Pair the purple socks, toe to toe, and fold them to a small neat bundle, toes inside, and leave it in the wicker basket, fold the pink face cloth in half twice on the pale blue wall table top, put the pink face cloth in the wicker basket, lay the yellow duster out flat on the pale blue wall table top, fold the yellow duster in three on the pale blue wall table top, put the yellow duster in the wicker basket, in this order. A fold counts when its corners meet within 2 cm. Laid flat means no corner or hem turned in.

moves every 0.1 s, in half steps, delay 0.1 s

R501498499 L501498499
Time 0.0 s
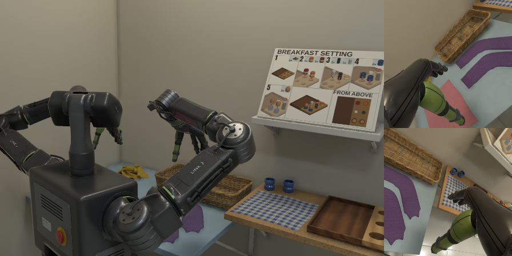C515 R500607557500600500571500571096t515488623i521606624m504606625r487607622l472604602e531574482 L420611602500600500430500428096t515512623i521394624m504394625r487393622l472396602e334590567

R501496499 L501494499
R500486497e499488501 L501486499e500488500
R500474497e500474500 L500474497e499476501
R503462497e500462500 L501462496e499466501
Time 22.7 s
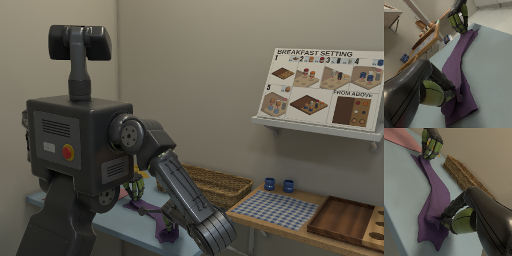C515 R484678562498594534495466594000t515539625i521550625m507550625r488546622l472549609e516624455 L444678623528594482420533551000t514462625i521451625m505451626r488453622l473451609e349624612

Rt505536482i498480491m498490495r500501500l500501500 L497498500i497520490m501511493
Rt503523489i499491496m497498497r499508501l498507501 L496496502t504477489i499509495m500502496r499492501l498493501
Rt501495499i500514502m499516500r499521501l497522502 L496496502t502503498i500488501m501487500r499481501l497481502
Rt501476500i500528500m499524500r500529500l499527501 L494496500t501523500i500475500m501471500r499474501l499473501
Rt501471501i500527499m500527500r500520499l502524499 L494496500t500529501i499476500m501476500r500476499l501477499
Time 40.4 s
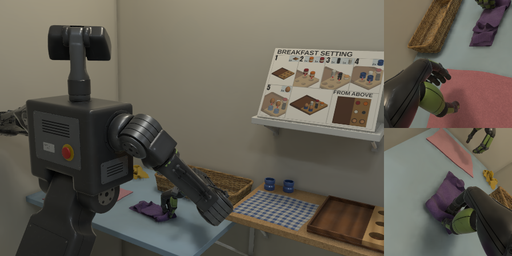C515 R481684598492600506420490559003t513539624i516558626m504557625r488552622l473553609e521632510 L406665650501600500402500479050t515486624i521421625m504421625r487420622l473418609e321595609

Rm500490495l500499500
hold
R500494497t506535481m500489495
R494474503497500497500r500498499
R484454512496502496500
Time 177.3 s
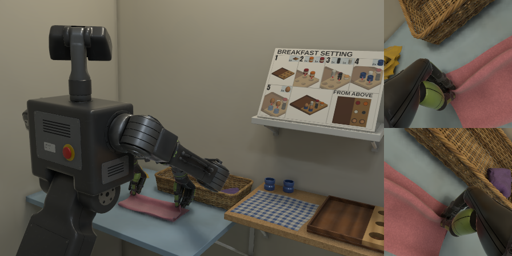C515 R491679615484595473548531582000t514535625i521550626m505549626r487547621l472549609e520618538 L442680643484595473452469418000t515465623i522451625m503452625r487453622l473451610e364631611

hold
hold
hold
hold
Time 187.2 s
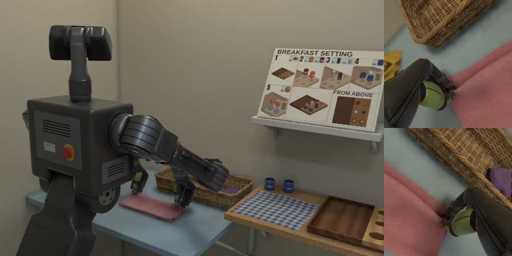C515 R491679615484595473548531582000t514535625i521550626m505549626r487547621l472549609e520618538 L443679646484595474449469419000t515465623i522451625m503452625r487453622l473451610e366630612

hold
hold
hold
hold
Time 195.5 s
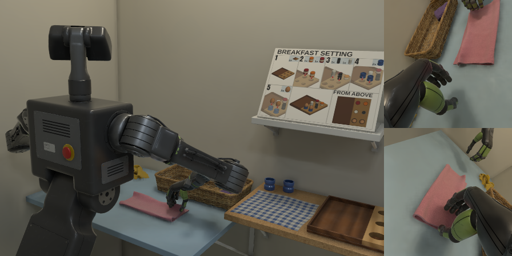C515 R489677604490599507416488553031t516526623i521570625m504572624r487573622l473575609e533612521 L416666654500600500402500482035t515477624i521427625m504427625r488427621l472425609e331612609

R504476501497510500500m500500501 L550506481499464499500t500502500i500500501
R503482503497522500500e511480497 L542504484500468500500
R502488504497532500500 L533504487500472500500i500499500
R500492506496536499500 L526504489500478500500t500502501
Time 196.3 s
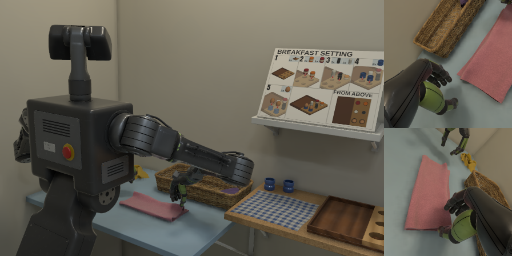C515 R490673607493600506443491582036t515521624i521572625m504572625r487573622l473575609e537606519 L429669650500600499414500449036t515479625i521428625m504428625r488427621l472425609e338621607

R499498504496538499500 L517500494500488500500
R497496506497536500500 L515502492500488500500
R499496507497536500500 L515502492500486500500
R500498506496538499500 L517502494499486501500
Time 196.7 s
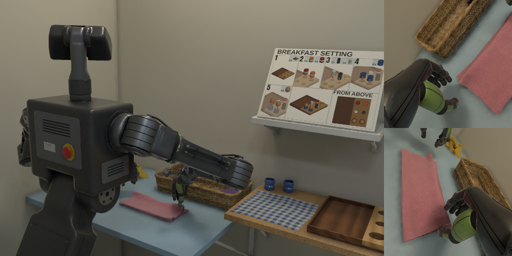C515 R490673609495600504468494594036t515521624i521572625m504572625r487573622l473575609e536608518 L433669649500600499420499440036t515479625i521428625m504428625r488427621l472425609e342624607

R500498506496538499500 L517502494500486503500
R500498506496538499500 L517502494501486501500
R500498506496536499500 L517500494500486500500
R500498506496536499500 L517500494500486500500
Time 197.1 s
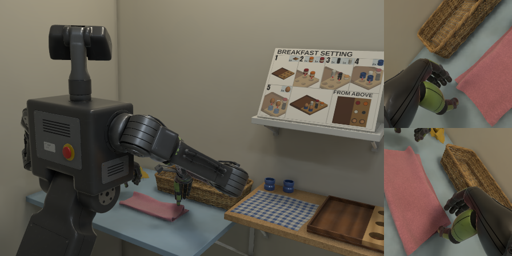C515 R491673610497600502500498600036t515521624i521572625m504572625r487573622l473575609e532615520 L437670648499600498428498431036t515479625i521428625m504428625r488427621l472425609e347629606

R499498507496536499500 L517502494500486500500
R500498506496536499500e480514522 L517502494499486501500
R500498506496536499500 L515502492499486501500
R500498506496538499500 L515502492501486501500
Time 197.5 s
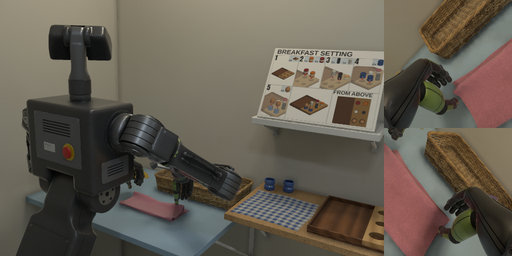C515 R491672612498600499527501596036t515521624i521572625m504572625r487573622l473575609e527619524 L440671647499600497436497423036t515479625i521428625m504428625r488427621l472425609e353632605

R499498504496536499500 L515504495501486501500
R499504504496534499500 L517508494500488500500
R500512506496532499500 L514514494499488501500
R500522503499520499500 L508524497
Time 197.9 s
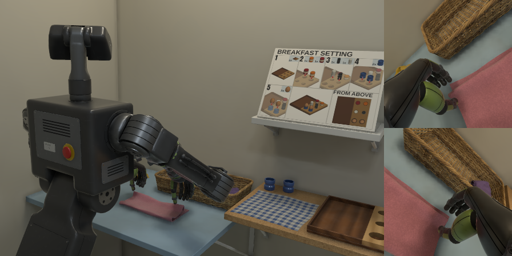C515 R491674613498600497552504585036t515521624i521572625m504572625r487573622l473575609e521623529 L444673646499600497444497417036t515479625i521428625m504428625r488427621l472425609e358635603

R500528500 L503528497500498500500
R500520497 L500518497
R499504499500500500500 L500506497
hold
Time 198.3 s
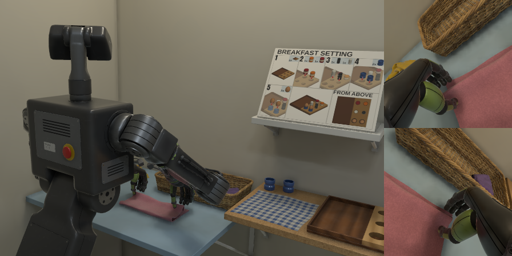C515 R491678614498600497554504584036t515521624i521572625m504572625r487573622l473575609e519625529 L444678646499600497445496416036t515479625i521428625m504428625r488427621l472425609e358637602

hold
R501508499e503498503 L501506499
R501518499 L501516499501498501500
R501520496 L500520500
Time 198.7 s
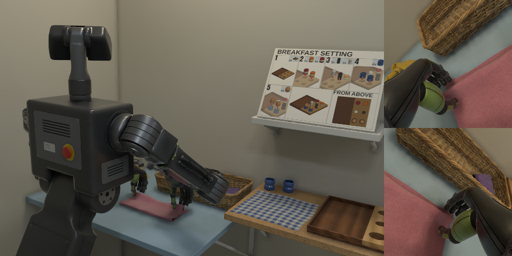C515 R491680614498600497554504584036t515521624i521572625m504572625r487573622l473575609e519625529 L444679646498600497445496416036t515479625i521428625m504428625r488427621l472425609e359637602

R500516497 L500518500e500498500
R500510497
hold
hold
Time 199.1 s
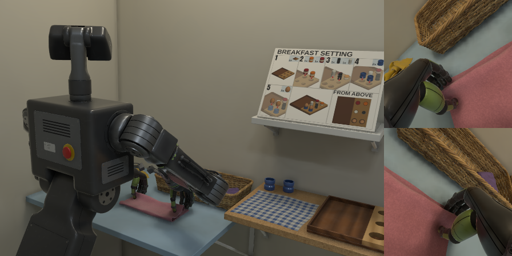C515 R491683614498600497554504584036t515521624i521572625m504572625r487573622l473575609e519626529 L444683646498600497446497416036t515479625i521428625m504428625r488427621l472425609e359637601

hold
Rt500504500i500495500m500495500r500495500l500495500 Lt500494500i500505500m500504501r500504500l500505500
hold
Ri500495500m500495500r500495500l500495500 Lt500494500i500505500m500504500r500504500l500505500
Rt500503501i500495500m500494500r500495500l500495500 Lt500494500i500505500m500506500r500504500l500505500
Rt500503500i500495500r500495500l500495500 Lt500495500i500505500r500504500l500505500
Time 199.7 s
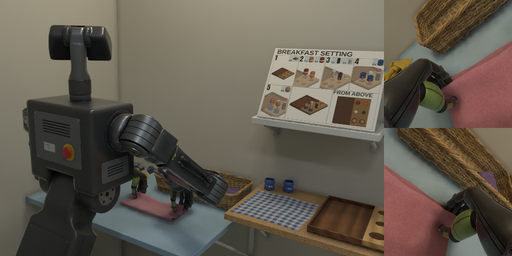C515 R491683614498600497554504584027t515525624i521567625m504567626r487567622l472569609e519626529 L444683646498600497446496416026t515473625i521433625m504432625r488431621l472431609e359637601

Rt500504500i500495500m500494500r500495500l500495500 Lt500495500i500505500m500505500r500504500l500505500
Rt500505500i500495500m500494500r500495500l500495500 Lt500494500i500505500m500506500r500504500l500505500
Ri500495500m500494500r500495500l500495500 Lt500494500i500505500r500504500l500505500
Rt500505500i500495500m500494500r500495500l500495500 Lt500494500i500505500m500505500r500504500l500505500
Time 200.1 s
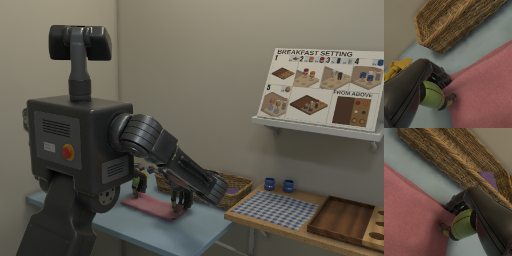C515 R491683614498600497555504584017t515528624i521561626m504561626r487562622l472564609e519626529 L444683646498600497446496416015t515468625i521438625m504438626r488436621l472436609e359637601

Rt500505500i500494500m500494500r500495500l500495500 Lt500494500i500506500m500506500r500504500l501505500
Rt500506500i500494500m500494500r500495500l500495500 Lt500494500i500506500m500506500r500504500l501505500
Rt500506500i500494500m500494500r500495500l500495500 Lt500493499i500506499m500506499r500504500l500505500
Rt500506499i500493499m500494499r500495500l500495500 Lt500490499i500508499m500507499r500504500l500505500
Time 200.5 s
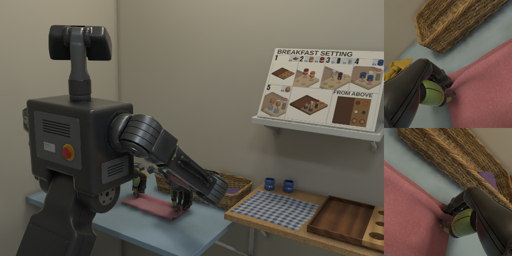C515 R491683614498600497555504584006t515533625i521555626m504553626r487555622l472557609e519626529 L444682646498600497446496416005t515464626i521444626m504444626r488441621l473443609e359637601

Rt500508499i500493498m500494499r500495500l500495500 L500500497t500495499m500507499r500504500l500505500
Rt500511497i500493498m501496498r500494500l501495500 Lt500495498m500508498r500505500l500505500
Rt502525491i499487495m501493496 Lt500485495i499509497m500506497r500508500
Rt504537483i497480491m501489494 Lt502470489i499514494m500508495r500507500
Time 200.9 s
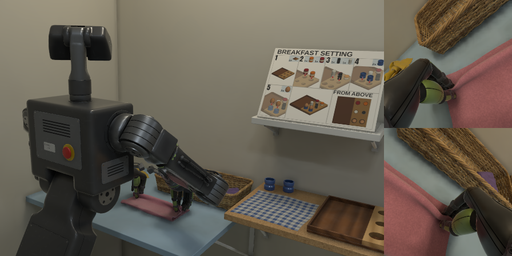C515 R491683614498600497555504584003t515533626i522552626m503550627r487549622l472551609e519626529 L444682646498600497446497416003t515465627i521447626m504448627r488446621l472449609e359637601

Rt504540480i496478489m501488493 Lt504458482i498520491m501511494
Lt505455479i498521490m501512493
Rm503488494
hold
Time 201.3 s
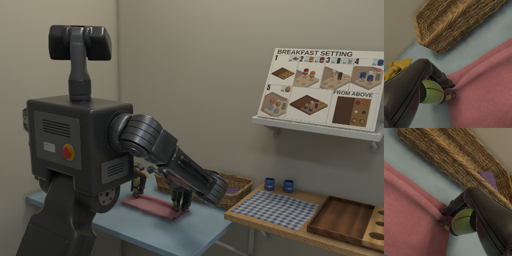C515 R491683614498600497554504584000t515536625i523551626m505550626r487546622l473549609e519626529 L444683646498600497446496416000t515462626i522447626m503448627r488453621l472451609e359637601

Rt504538481 L500498500
Li498525489
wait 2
R498482496501498499500 L495484493
R497468492 L492470485
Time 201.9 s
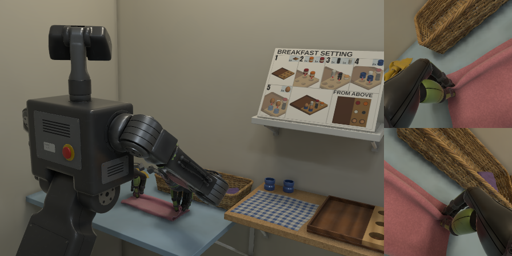C515 R491683614498600497554504584000t515536625i523551626m505550626r487546622l473549609e519626529 L444683646498600497446496416000t515460626i522446627m501449626r488453621l472451609e359637601

R495460490 L489462479501498499500
R495462490501498501500 L488462481
R498474493 L492476488
L498490496
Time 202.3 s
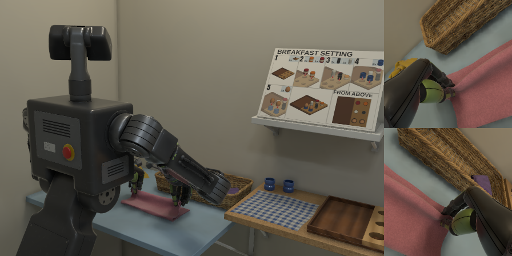C515 R490675612498600498553503585000t516536625i523551626m505550626r487546622l473549609e521624528 L442675643499600498447498415000t515460626i522446627m501449626r488453621l472451609e355636601

L501498499499500501500
hold
R499498499 L500498497
hold
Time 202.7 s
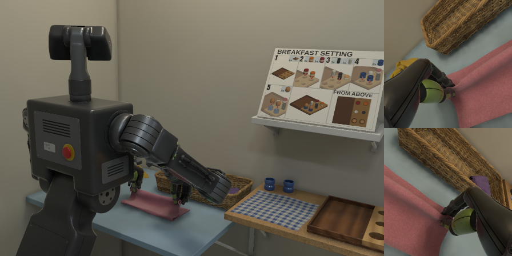C515 R490675612498600498553503585000t516536625i523551626m505550626r487546622l473549609e521624528 L442675643498600497447497415000t515460626i522446627m501449626r488453621l472451609e356636601

hold
hold
L500496497
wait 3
R492486485499500499500 L492486485
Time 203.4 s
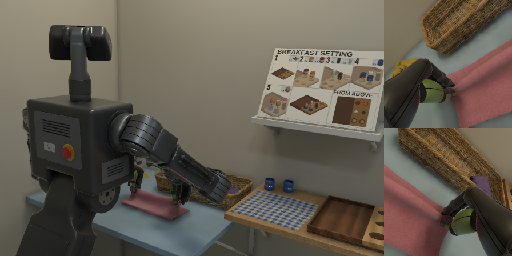C515 R490675612498600498553503585000t516536625i523551626m505550626r487546622l473549609e521624528 L441675642498600497447497415000t515460626i522446627m501449626r488453621l472451609e356636601

R484472470497500500500 L486474471499500501500
R480462457496500502500 L478464459496500502500
R474460449e512492492 L474460452496502502500
R469466442497502503500e511496488 L471466443
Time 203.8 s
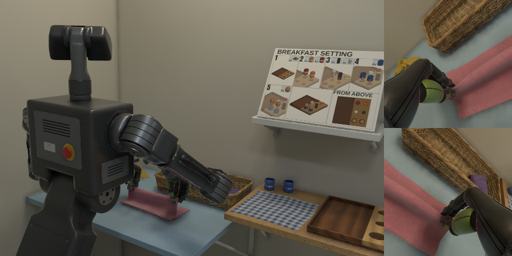C515 R487670607498600496553505585000t516536625i523551626m505550626r487546622l473549609e522623527 L438670637498600496447495415000t515460626i522446627m501449626r488453621l472451609e353635601

R466476436e504504484 L467476438
R463490431500502500500e499514480 L464490432501502501500
R463504428503500497500e495520476 L461504430503502500500
R461518430504500496500e492526471 L461520430504502498500
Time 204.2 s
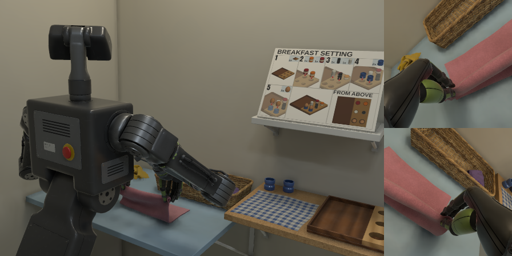C515 R479665594497600496554505584000t516536625i523551626m505550626r487546622l473549609e524624523 L431665625498600496446495416000t515460626i522446627m501449626r488453621l472451609e344634597

R463526434507500495500e487528469 L464528432506500497500
R468532441507500495500e486526468 L469530439507500495500
R472532447507500495500e487524469 L473530446507500495500
R477528454507500495500e488520475 L478528456507500495500
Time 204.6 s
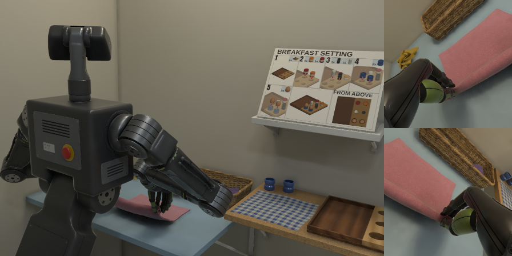C515 R471670579501600500554499584000t516536625i523551626m505550626r487546622l473549609e521630516 L423670611500600501446501416000t515460626i522446627m501449626r488453621l472451609e333633587

R480526460507500495500 L480526463507500495500
R483524465507500495500 L480524466507500495500
R481524467507502495500 L481524464507502495500
R484522470507502495500 L484522467507502495500
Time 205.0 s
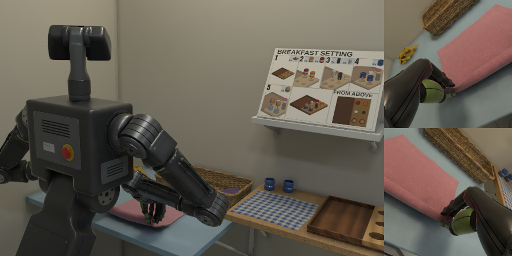C515 R466676571504600506554493584000t516537625i523552626m505550627r487546622l473549609e518634511 L418676602504600506446507416000t516460626i522446627m501449626r488453621l472451609e325631578

R488518475506500497500 L488518475507500495500
R494510486 L494510486
R498502496
R500498500501500501500
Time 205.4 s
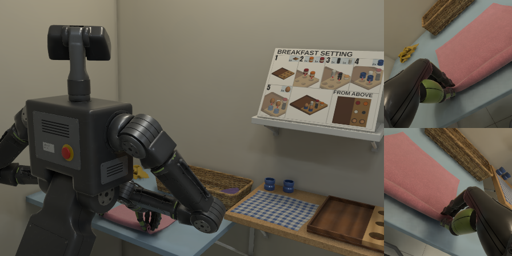C515 R463680566507599510554488583000t516537625i523552626m505550627r487546622l473549609e516637508 L415680597507599510446513417000t516460626i522446627m501449626r488453621l472451609e321629573

hold
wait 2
R501500499
hold
L501500501
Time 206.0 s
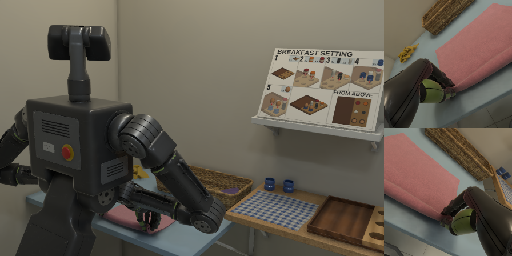C515 R463680566507599510554488583000t516537625i523552626m505550627r487546622l473549609e516637507 L415680597507599510446512417000t516460626i522446627m501449626r488453621l472451609e321629573

hold
hold
hold
R500496497t504533484i496481491m499491494r500503500l499502500 L500496497t504464483i498521491m503508495r500497501l500498500
Rt501513494i498498498m498506499r499514502l497512502 Lt501487494i499502499m502496499r499489501l498490502
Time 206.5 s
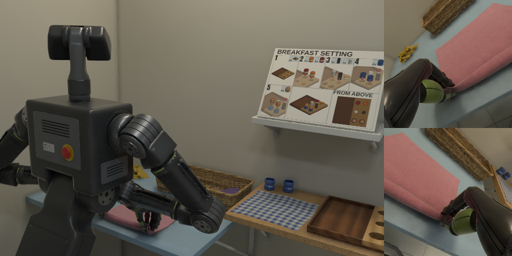C515 R463680566507599510554488583000t515537625i523552626m505550627r487546622l473549609e516637507 L415680598507599510446512417000t515460626i522446627m501449626r488453621l472451609e321629573

R498496496t500488500i499519501m499519500r499522501l498525501 L498496496t500515499i500484500m501480500r499478502l498478501
R498496496t500478500i499523499m501521500r499525500l501525500 L498496496t501521499i501484499m502477500r500478500l500477500
R500494494501500499500t500476501i499523499m502517499r501518499 L497492497t500527499i500479498m502479500r501480499
R507490493503500497500t500487500i499512499m501511499r501509499l502508499 L493490502503500500500t500515499i500488498m501490499l501491499
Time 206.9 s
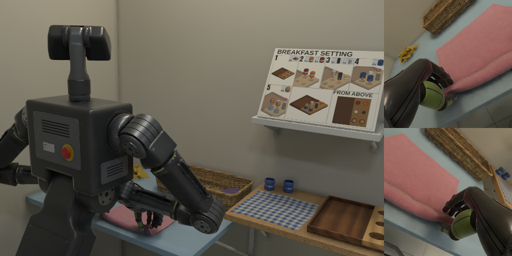C515 R463679565507599511554487583038t515520625i522574626m504571626r486573622l472576610e515637507 L415679597507599510446513417036t516478625i521428626m504426626r487428622l471427610e321628573

R519484491506500497500t500497500i499504500r501504499e517488494 L486484509506500497500i500495499l501494499
R531480490507500495500i500499500l500502499e526480489 L480478519508500494500t499500500
R542480495507500495500t500501500i500499500e533474481 L479476535507500495500
R548480501506500497500e537470480 L479480543504498498500
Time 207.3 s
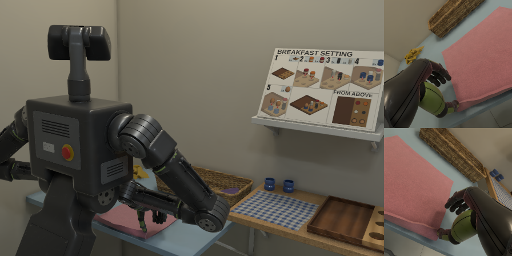C515 R467676564510598514553483583046t515516625i521577626m504577625r487577622l473579609e519635505 L411676601510598515446518418046t515484624i521423625m504423625r488422622l472421609e317624574

R547484505 L485484543
R538490505 L489488536
R523494502 L494492522
hold
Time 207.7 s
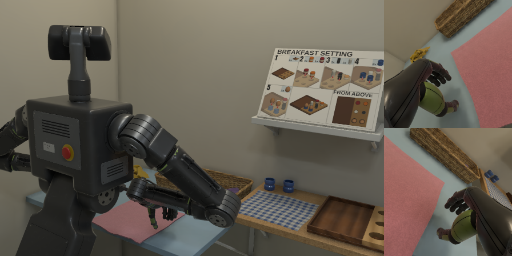C515 R477673565511598516553481582045t515517625i521577625m504577625r487577621l472579609e526629501 L408673609510598516447519417046t514483624i521423625m504423625r488422622l472421609e314617581

Lt501500500
hold
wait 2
R500500500
R500502500
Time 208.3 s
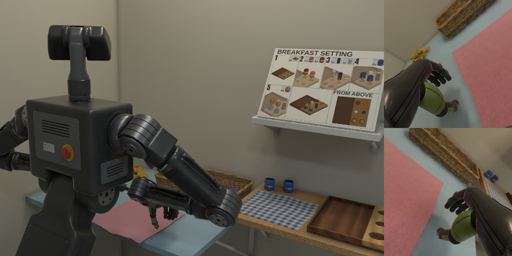C515 R477673565511598516553481582045t515517625i521577625m504577625r487577621l472579609e527628501 L408673610510598516447519417046t515483624i521423625m504423625r488422622l472421609e314616581

hold
hold
hold
R509496517499500501500t500504500i500498500m500499500r500496500l500495500 L513498512499502501500t500495500i500504500m500504500r500505500l500504500
